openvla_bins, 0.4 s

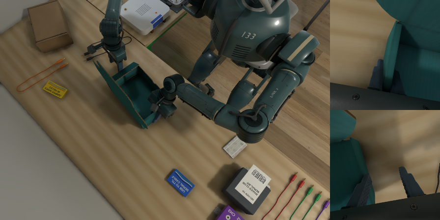R -212 -196 1015, -9 45 89, -63 -72 30, 54. L -48 36 980, -39 63 68, -64 -71 29, 9. Base. Camera 1725, -2 -37 -93

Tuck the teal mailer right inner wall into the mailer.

128 129 127 128 128 128 126 128 128 128 128 128 128 4 128 128 128
